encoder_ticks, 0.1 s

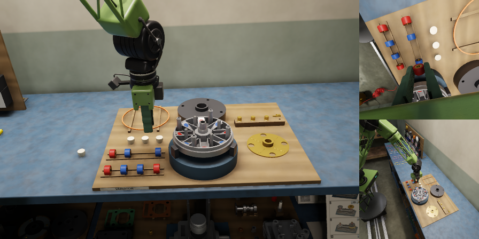R joints -1 30 114 0 36 -120, 751 14 97, 0 0 -100, 85 53 0, 23. Torso joints 577. Base. Camera 218 -441 538, 71 48 -51, 54 -84 -4
2035,2386,3346,2045,2459,679,23,577,0,0,2048

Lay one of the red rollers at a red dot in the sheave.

2060,2383,3285,2045,2524,653,0,576,0,0,2048
